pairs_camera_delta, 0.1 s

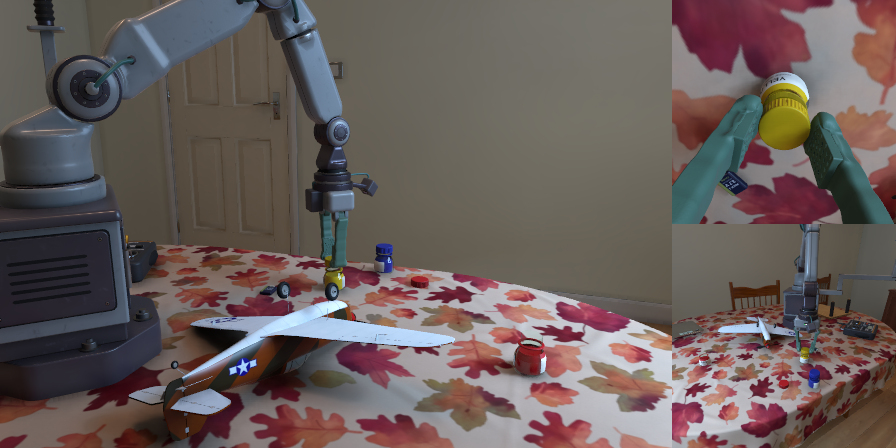R -5 56 964, 1 97 25, 37 22 -90, 30. Camera 1115, 0 -97 -25

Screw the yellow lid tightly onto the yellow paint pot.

position x=+0 y=+0 z=+0 rotation rx=+0.0 ry=+0.5 rz=+0.1 grip=-10
